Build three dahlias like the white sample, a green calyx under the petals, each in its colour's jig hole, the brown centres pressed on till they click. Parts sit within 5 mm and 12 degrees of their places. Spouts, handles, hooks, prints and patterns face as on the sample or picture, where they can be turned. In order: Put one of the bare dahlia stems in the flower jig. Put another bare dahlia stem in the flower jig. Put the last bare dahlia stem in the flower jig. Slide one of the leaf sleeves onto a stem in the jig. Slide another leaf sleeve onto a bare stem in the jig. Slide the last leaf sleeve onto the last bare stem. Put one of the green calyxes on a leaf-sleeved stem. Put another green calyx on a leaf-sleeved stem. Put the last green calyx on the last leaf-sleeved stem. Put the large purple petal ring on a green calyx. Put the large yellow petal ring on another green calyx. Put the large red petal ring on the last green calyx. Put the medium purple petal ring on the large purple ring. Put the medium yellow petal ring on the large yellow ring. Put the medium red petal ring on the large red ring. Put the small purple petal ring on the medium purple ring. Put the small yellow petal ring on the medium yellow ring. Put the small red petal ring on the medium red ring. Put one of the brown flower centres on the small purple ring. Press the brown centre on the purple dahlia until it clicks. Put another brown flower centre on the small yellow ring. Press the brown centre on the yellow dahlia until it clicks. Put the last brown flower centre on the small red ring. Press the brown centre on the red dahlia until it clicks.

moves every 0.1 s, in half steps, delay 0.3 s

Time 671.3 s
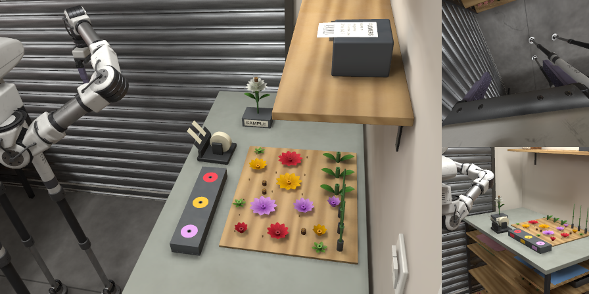C536 R360670610500600500475500403110e399640533

hold
B503501500
B510505500
B521510500
B533516500
B543520500
B551524500
B557527500
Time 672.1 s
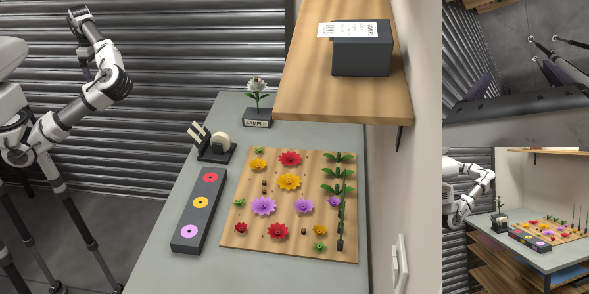C536 R368670611500600500475500403110e406640534

B562529499
B564530499
B564530500
B562529500
B559527500
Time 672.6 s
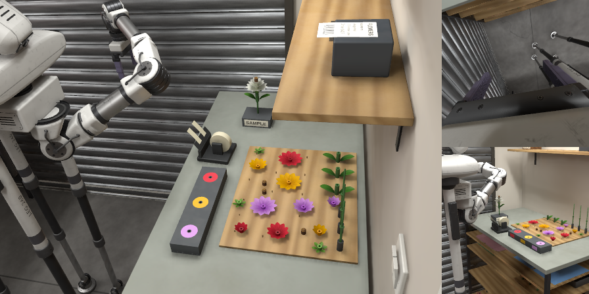C536 R400670617500600500475500403110e438640540

B553525500
B545522500
B536517500
B526512500
B514507500
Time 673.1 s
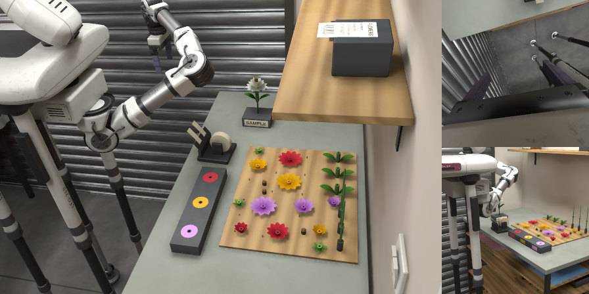C536 R431670623500600500475500403110e469640546

hold
hold
hold
hold
hold
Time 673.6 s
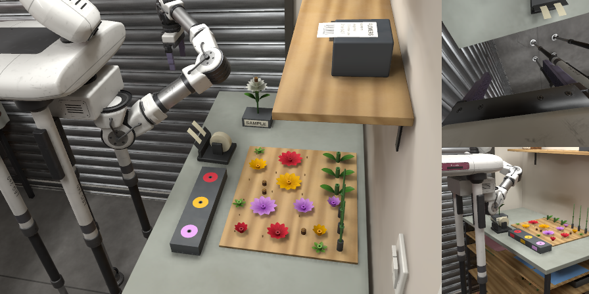C536 R438670624500600500475500403110e476640547

hold
hold
hold
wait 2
R505502489
R514504474
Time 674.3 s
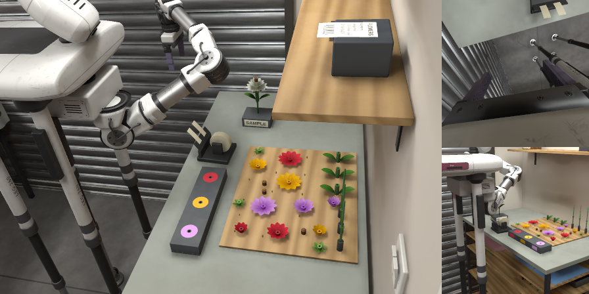C536 R438670624500600500475500403110e476640547

R527506451
R535508431
R545510413
R550512404e512516389
R553514401e500506378
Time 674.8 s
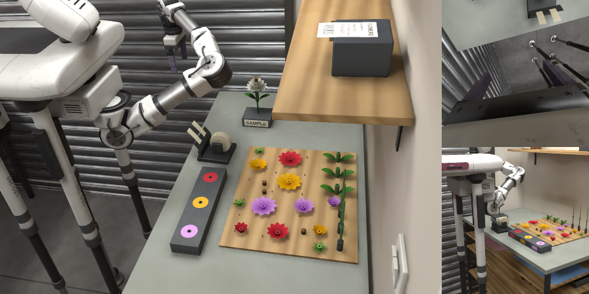C536 R443671615500600501475501403110e479643538

R552512403e492508379
R552512403e479502377
R553514401e472506379
R552514400e459500378
R550514401e455508385
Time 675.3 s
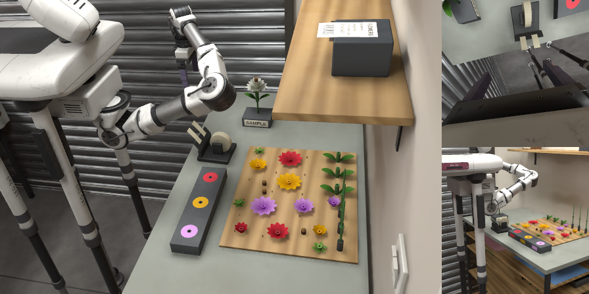C536 R455674591500600501475501403110e478646508

R552512403e442500390
R552512403e434496395
R553512401e430498405
R552512403e429502412
R552514403e429504424
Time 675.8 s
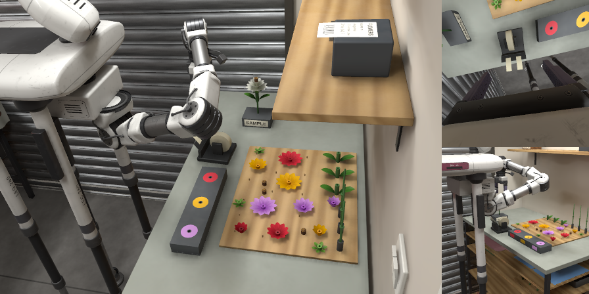C536 R468678566500600501475501403110e465647479

R552512403e426498432
R552512403e431500442
R553512401e439508450
R553514401e438500458
R553514401e445504464
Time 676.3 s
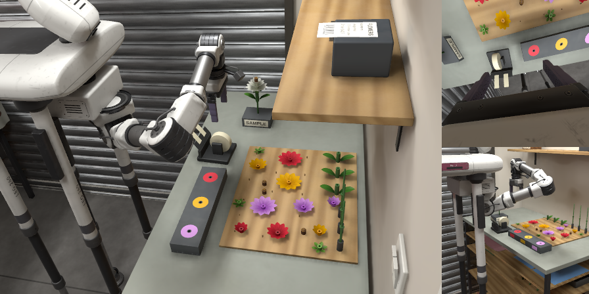C536 R481681540500600500475500403110e447647460

R552512403e458514471
R553512404e461508477
R553514404e461496482
R552512403e469498487
R549512408e483510489
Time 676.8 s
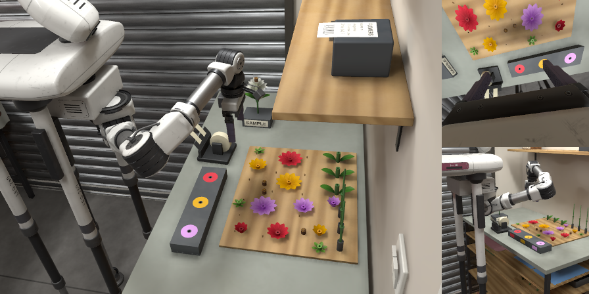C536 R494684515500600500475500403110e434650451

R545512418
R534508441
R519504463
R508502483
hold
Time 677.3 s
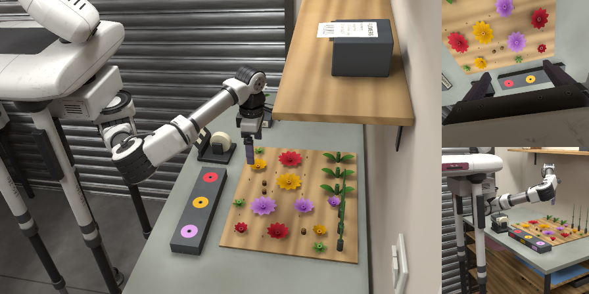C536 R505687494500600500475500403110e430652449

hold
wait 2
R500500500500498500500
hold
hold
R510500493499502499460
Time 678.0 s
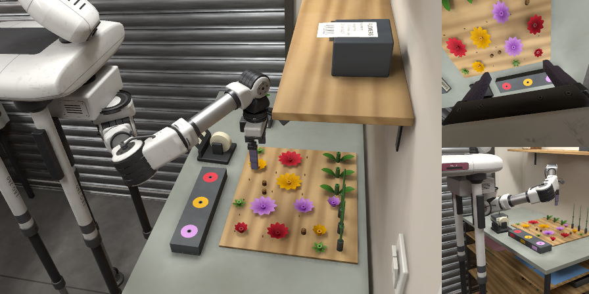C536 R506687491500600500475500403110e430652448

R524500481499506499460
R547498462498510496460
R567498448498514493500
R581498436497516492460
R588498429496518490460
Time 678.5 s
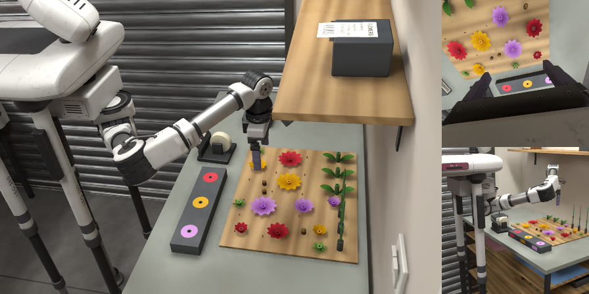C536 R511687488501600499472500404099e431652449

R592498424494518489460
R592498424494520489500
R592498424493520490500
R595498424496518490500
R595498424496518490500
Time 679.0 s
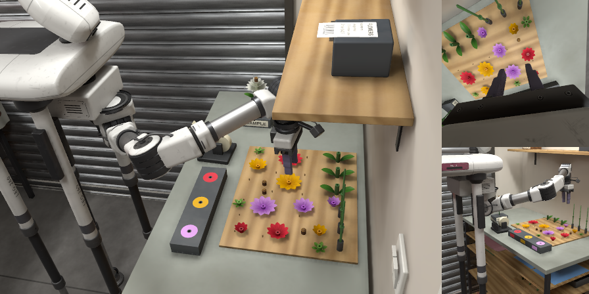C536 R532687470508600496458500409030e441652454

R590502426494518489500
R582514435493518490500
R568530446494514492500
R543536467497508494500
R518532484
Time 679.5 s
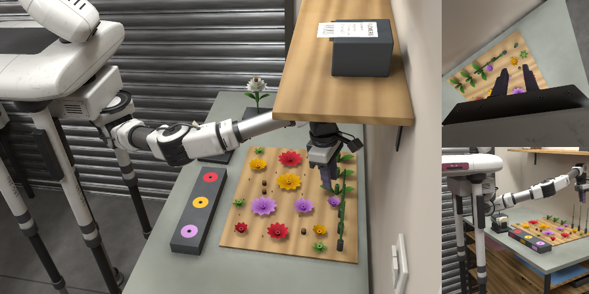C536 R553687451514598490444500417030e458654467

R504520496
hold
hold
hold
hold
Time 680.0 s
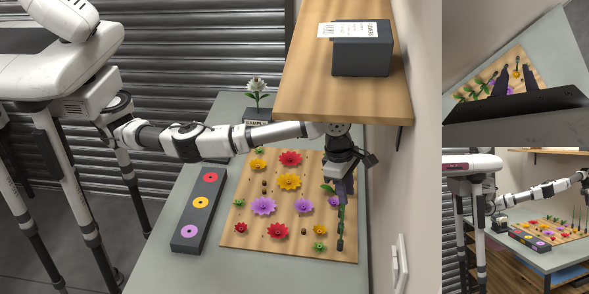C536 R559693446516598488441500419030e463657471

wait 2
R499510499
R497522497500498500500
R497544494
R499556499500498500495
R499554499500500500500
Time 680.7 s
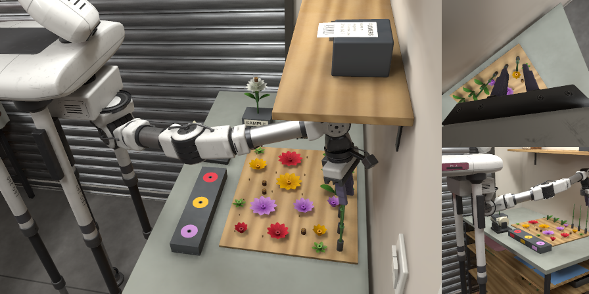C536 R559695446517598488441500419030e462658470

R500536500
R500518500
R500506500500500500495
hold
R500500500500500500495
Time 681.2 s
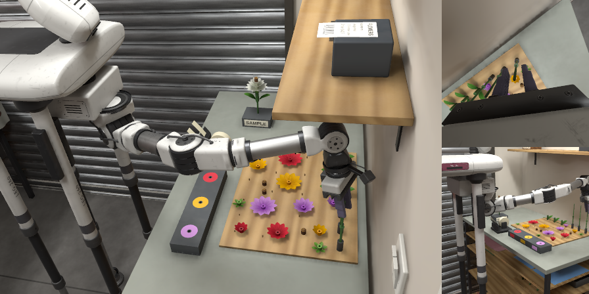C536 R558706446517598488441500419025e460663466

hold
R500500500500500500495
hold
R500500500500500500497
hold
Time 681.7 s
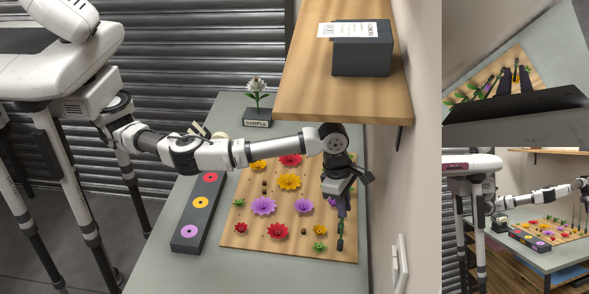C536 R558706446517598488441500419012e460663466

R500498500500500500497
hold
hold
R500500500
hold
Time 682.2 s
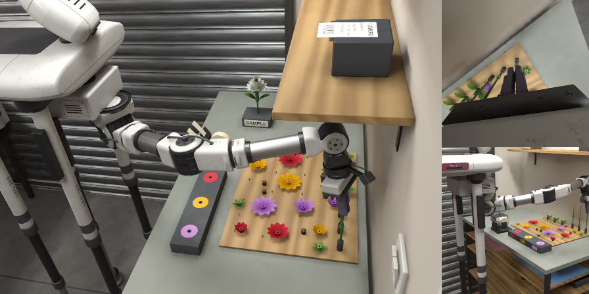C536 R558706446517598488441500419004e460663466

hold
R500488500
R500474500
R500452500
R500438500
R494432500
R484434502
R455452507
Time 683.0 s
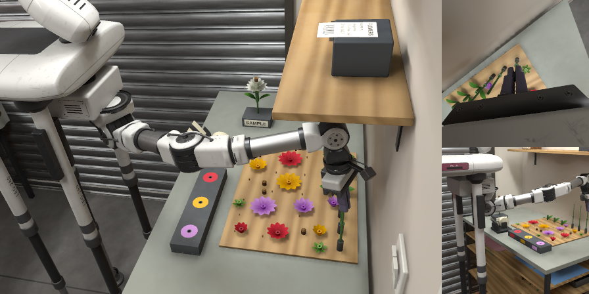C536 R558699446517598488441500419004e462659469

R424470513
R399488516
R390496519
R386500521
R386500521
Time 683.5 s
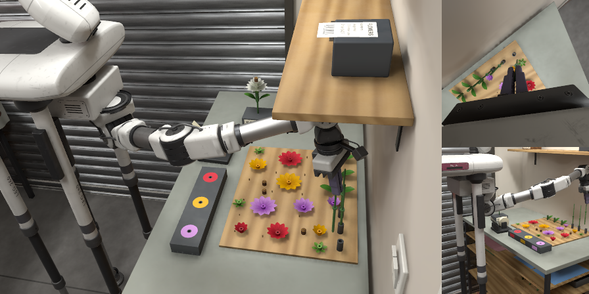C536 R548687448517598487441500419004e448653458

R386500521
R386500521
R386500521
R386500521
R387500519
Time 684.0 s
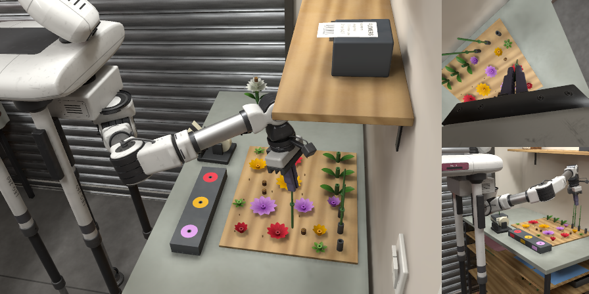C536 R520686453517598487441500419004e421651446

R387500519
R386500521
R386500521
R386500521
R387500519
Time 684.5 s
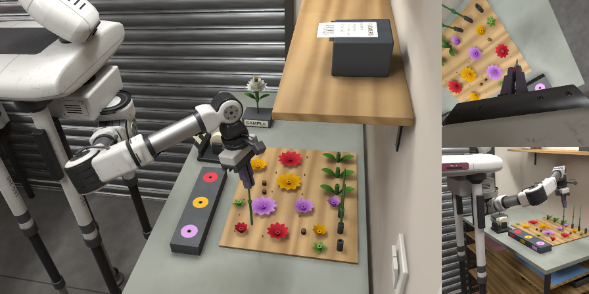C536 R492686459517598487442500419004e395652442

R387500519
R390502519e388500531
R401518519e393500536
R420532517
R452538510
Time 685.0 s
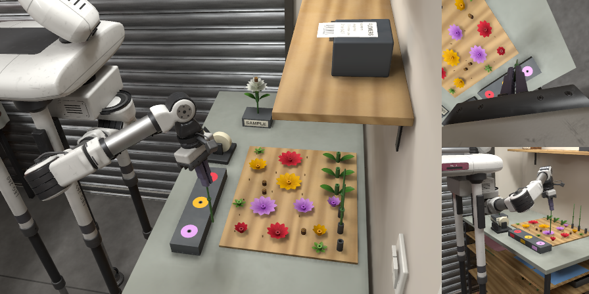C536 R464686464517598488442500419004e368655446

R480532503500500500500
R496520502
hold
hold
hold
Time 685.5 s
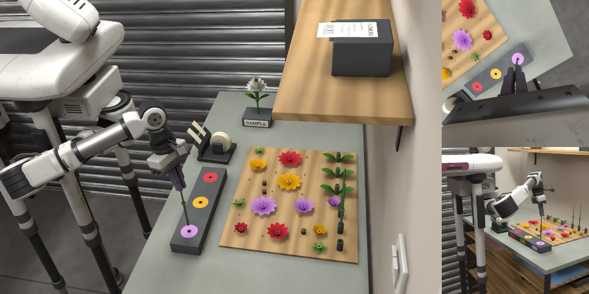C536 R450693467516598488442500419004e356659450

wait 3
R500500497
R500502494
R500506494
R500510497
R500512500
R500512500
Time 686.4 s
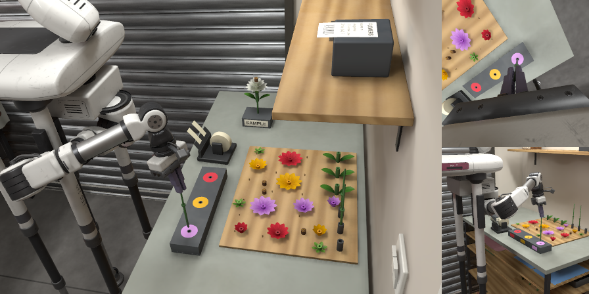C536 R450694466516598488442500419004e356660450

R500512500
R500512500
R500512500
R500512500
R500512500
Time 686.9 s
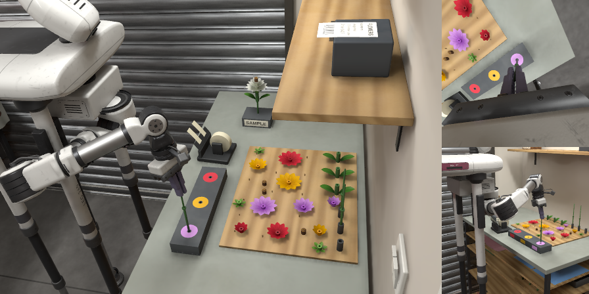C536 R450697466516598488441500419004e355661450

R500512500
R500512500
R500512500
R500512500
R500512500
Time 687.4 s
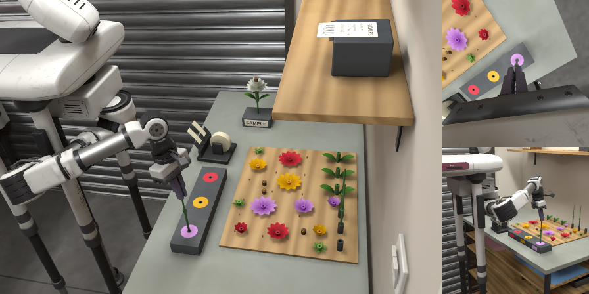C536 R450700466516598488442500419004e355663449

R500512500
R500512500
R500512500
R500512500
R500510500
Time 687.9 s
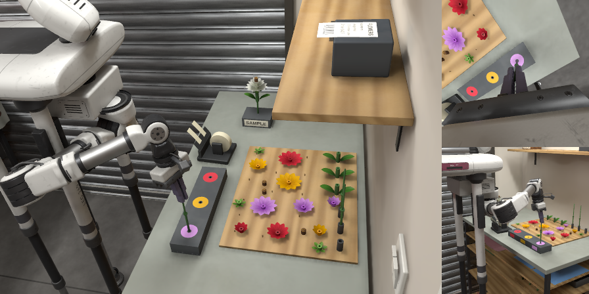C536 R450703466516598488441500419004e355665449

R500508500
R500506500501500499515
hold
hold
hold
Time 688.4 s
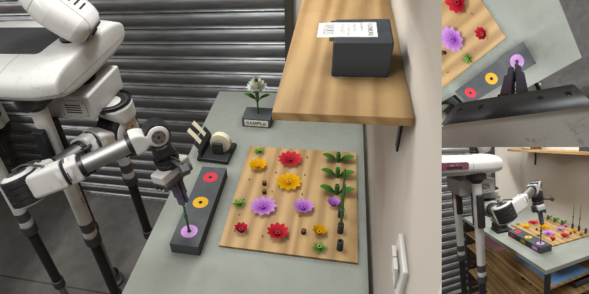C536 R450706466516598488441500419004e354666449

hold
hold
hold
hold
hold
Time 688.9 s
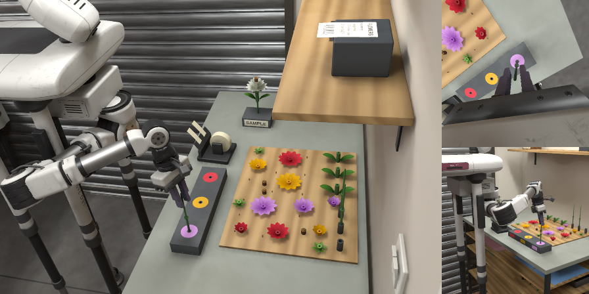C536 R450706466517598488441500419019e354666449

R500488500
R500470500
R501442499
R507422498499500501511
R540428499
